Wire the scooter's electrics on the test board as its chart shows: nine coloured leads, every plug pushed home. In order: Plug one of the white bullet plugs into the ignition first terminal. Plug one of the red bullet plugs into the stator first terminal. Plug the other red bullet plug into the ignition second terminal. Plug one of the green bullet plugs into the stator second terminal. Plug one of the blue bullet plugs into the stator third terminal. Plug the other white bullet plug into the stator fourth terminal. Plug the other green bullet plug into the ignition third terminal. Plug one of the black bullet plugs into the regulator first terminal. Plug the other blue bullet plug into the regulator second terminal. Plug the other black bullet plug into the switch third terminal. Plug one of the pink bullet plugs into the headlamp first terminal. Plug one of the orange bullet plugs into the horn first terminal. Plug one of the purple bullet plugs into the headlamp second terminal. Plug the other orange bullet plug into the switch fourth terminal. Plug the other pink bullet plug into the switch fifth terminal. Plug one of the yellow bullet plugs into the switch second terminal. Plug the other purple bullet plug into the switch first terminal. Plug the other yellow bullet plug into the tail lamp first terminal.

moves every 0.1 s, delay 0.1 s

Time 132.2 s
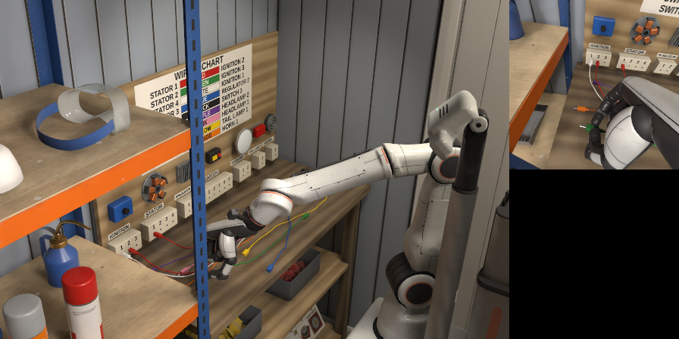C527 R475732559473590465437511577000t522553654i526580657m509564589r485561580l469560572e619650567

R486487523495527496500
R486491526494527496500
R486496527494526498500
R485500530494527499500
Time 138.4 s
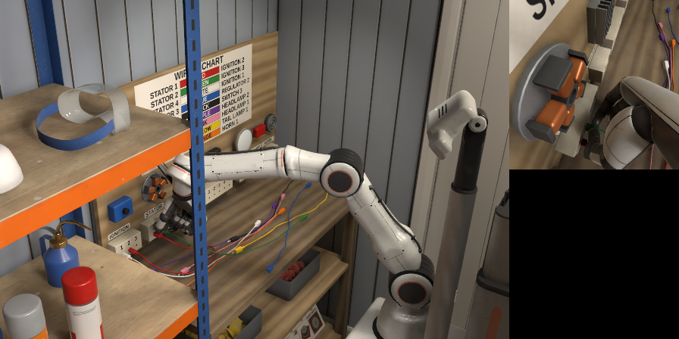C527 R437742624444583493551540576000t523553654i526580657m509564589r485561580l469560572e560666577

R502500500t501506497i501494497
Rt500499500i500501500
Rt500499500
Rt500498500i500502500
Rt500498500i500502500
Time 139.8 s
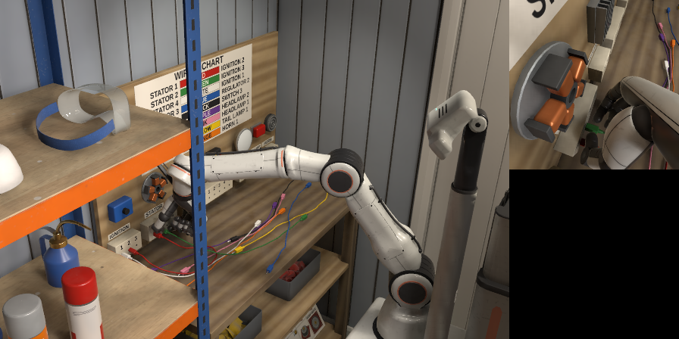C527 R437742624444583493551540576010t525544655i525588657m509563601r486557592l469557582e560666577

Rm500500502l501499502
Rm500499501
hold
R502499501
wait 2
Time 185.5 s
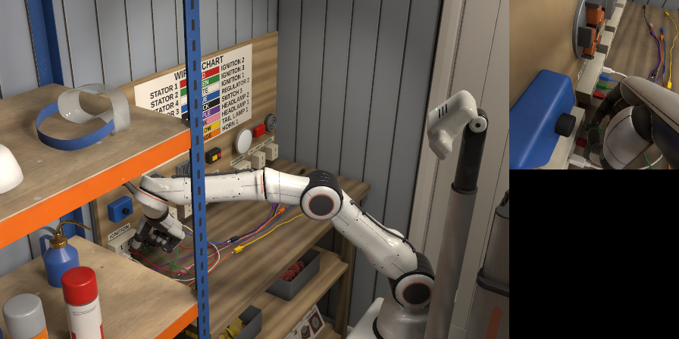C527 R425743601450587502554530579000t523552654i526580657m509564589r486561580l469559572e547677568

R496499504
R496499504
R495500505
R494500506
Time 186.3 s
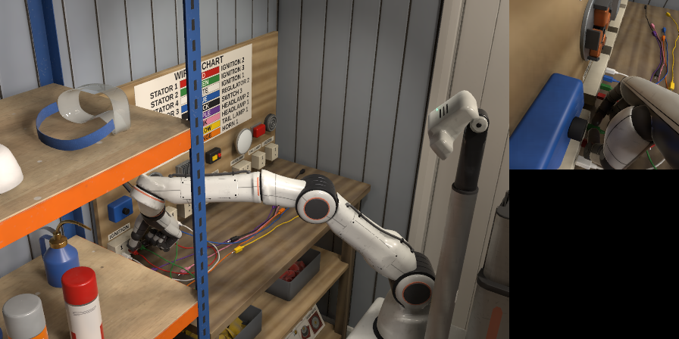C527 R423742603450586502555530578000t523553654i526580657m509564589r486561580l469559572e544680569

hold
R498501503
R500500502
R502500501
R503500500
R503500499
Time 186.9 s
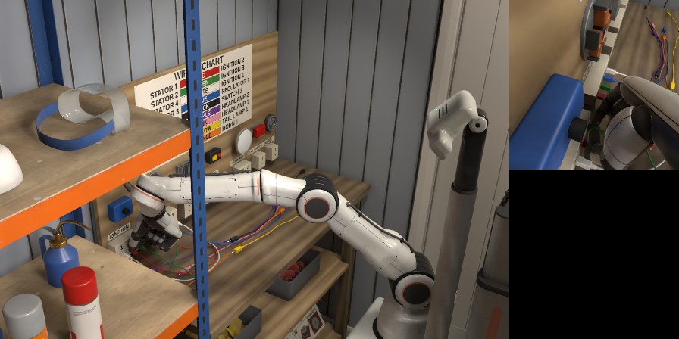C527 R423742603450586502554530578000t523552654i526580657m509564589r486561580l469559572e544679569

hold
hold
R501498500
hold
R502499500500500501500
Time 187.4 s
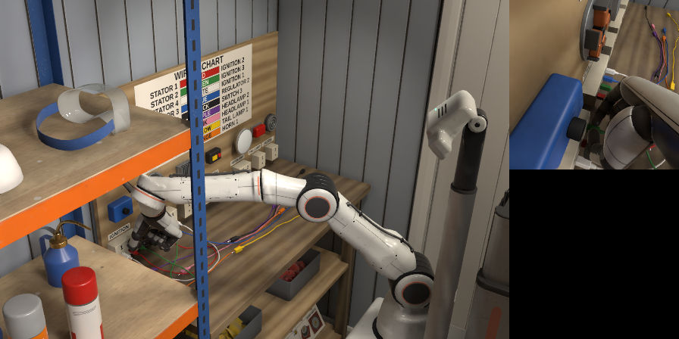C527 R423742603450587502554530579000t523552654i526580657m509564589r486561580l469559572e544679569

hold
R502499500500500500500t502513494i503487493
Rt500502499i500498499
Rt500499500i500501500
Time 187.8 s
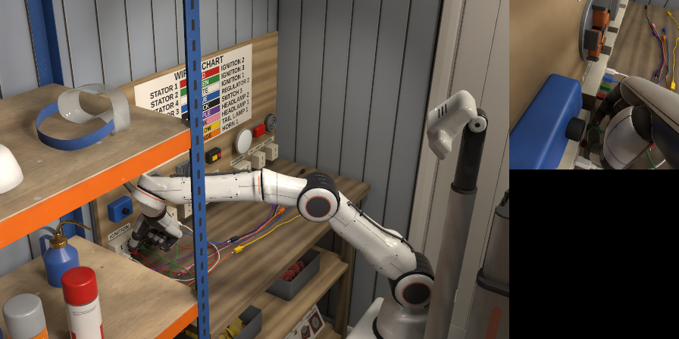C527 R423742603449586502554530579000t523552654i526580657m509564589r486561580l469559572e545679569

Rt500498500i499502500
R501499500t500498500i500502500
Rt500497500i500503500
Rt500493500i499507499m500499505r500498503l501498503
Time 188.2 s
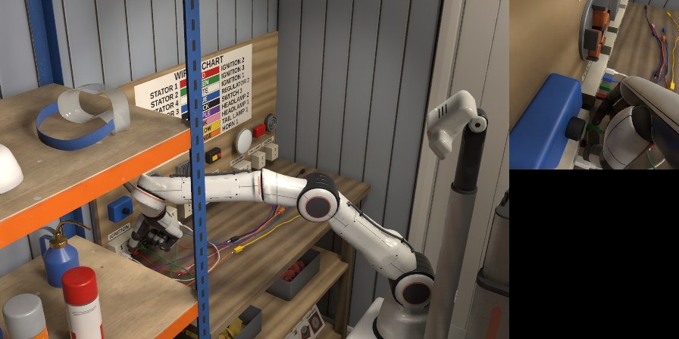C527 R423742602450586502554530579002t523550654i525582658m509564589r486561580l469559572e545679569

Rt501492501i499506499m500499508r500498504l501497504
Rt501493500m500499508r500497509l501497508
Ri500501500m500500509r500499506
Rt501496501m500499507r500499504
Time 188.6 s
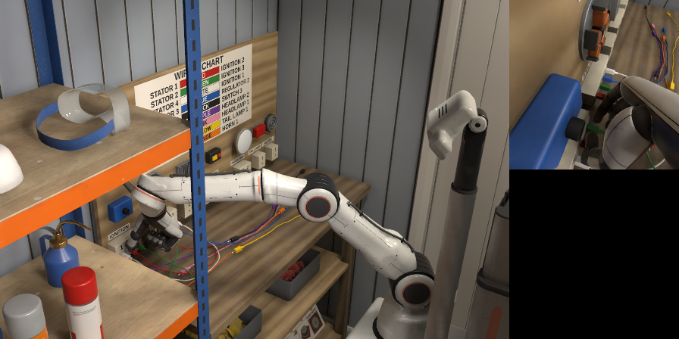C527 R423742602450586502554530579010t524544654i525588657m509563597r486558587l469556578e545679569

Rm500498505r500500503l500500502
Rm499500503r500500503l500500503
Rt500498502m499500502r500500503
Rr500500503l501500502
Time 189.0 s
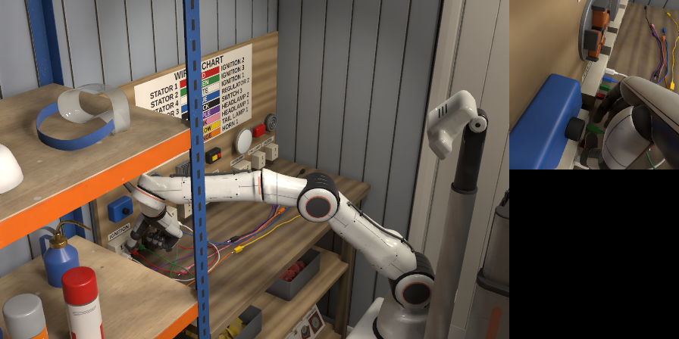C527 R423742602450586502554530579010t525543654i525588657m509561604r486558591l469556583e545679569

R504497499t500503501i500498500r500499503l501500502
R513492497t500504499i501496498m500501500r500499501l501500500
R522486497500498499500t500510496i501490496m500500496r500500497l500500497
R528481500501494499500t501515494i502485493m500500495r500500496l501500496
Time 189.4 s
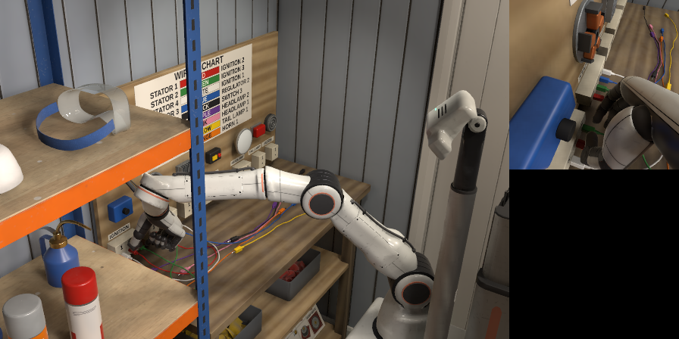C527 R426740602450586502554530579006t525546654i526586656m509562604r486557593l470556584e547677568

R532482504502489498500t499498501i499502501m500500502r500500501l500500501
R536484509503485498500t499495503m500500503
R540485514503482498500i498509504
R543487519504480497500m500501502
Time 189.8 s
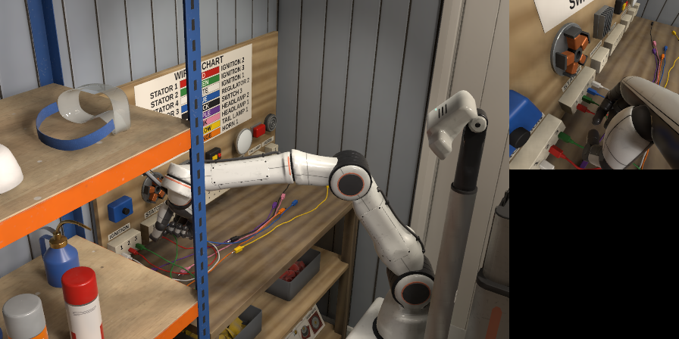C527 R440733604451587496538526589003t524548654i525584656m509561604r486557593l470556584e563663569

R545491523505478497500
R546495525505477498500
R548497528505476499500
R548500529506476500500
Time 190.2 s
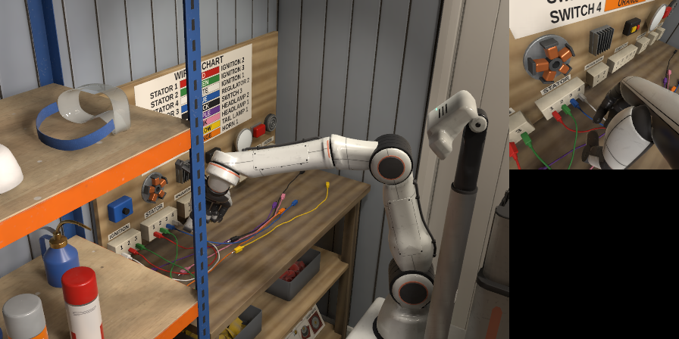C527 R460730614457589486506518598005t524547654i525586656m509562605r486557594l470556584e588653570

R544504527506477500500
R540506525505479500500
R534507522504482500500
R529508518504484501500i501500500
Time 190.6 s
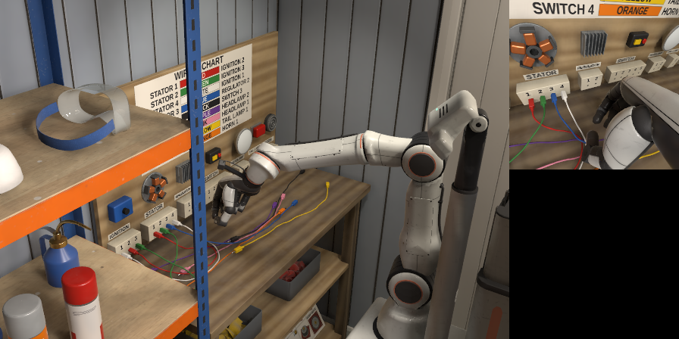C527 R478733625462590479472511595005t524548654i525586656m509562606r486557594l470556584e607650568

R526509516503485501500m499500500
R523509514503486501500i500499500m500499500
R520510513503487502500m500499500
R518511511502489502500m501500500
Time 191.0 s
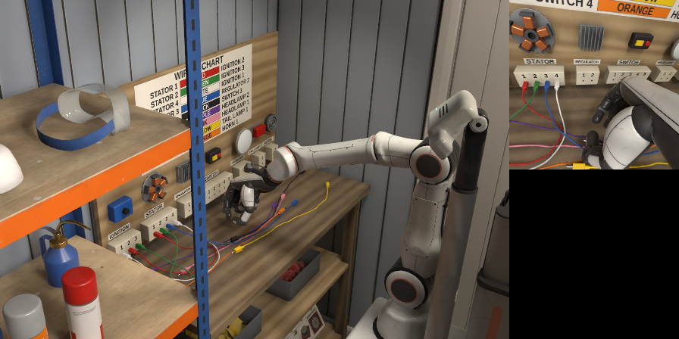C527 R488737632466590475450505587005t524548654i526586656m509562606r486557594l470556584e613650565

R516512509502489501500m500501500
R512512507502490501500
R509512505502491502500
R507515502501494501500
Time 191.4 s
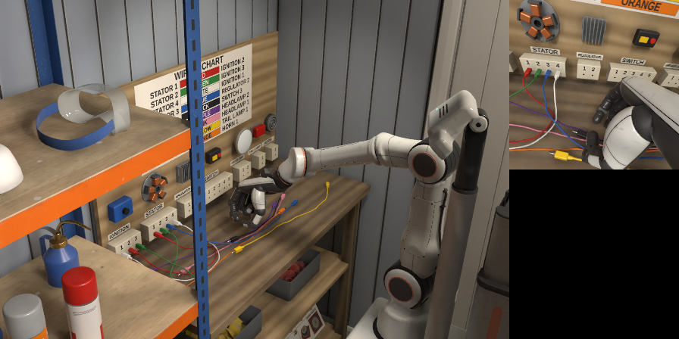C527 R494742636468591472437502578005t524548654i525586656m509562605r486557594l470556584e612650565

R504517500
R501512499500499500500
hold
hold
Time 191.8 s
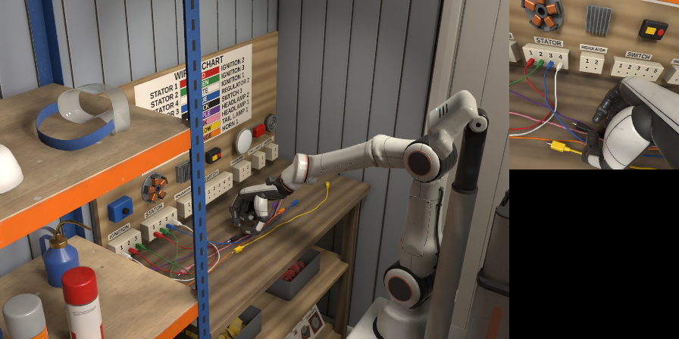C527 R496748636469590471434501575005t524548654i525586656m509562605r486557594l470556584e610650567

hold
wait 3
R500500500
hold
hold
